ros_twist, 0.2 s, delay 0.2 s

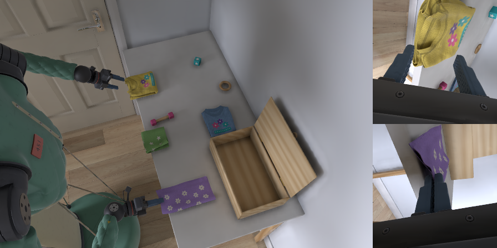R 448 -123 801, 98 0 -19, 19 0 98, 2. L 394 555 854, 77 0 -64, 64 1 77, 60. Base. Camera 451 -537 2155, 14 49 -86, 96 -29 -1

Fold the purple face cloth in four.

right_twist: {linear: {x: 0.025, y: 0.000, z: 0.065}, angular: {x: -0.01, y: 0.52, z: 0.00}}
right_gripper: {position: 0.000}
left_twist: {linear: {x: 0.000, y: 0.000, z: 0.000}, angular: {x: 0.00, y: 0.00, z: 0.00}}
left_gripper: {position: 0.060}
cmd_vel: {linear: {x: 0.000, y: 0.000}, angular: {z: 0.00}}
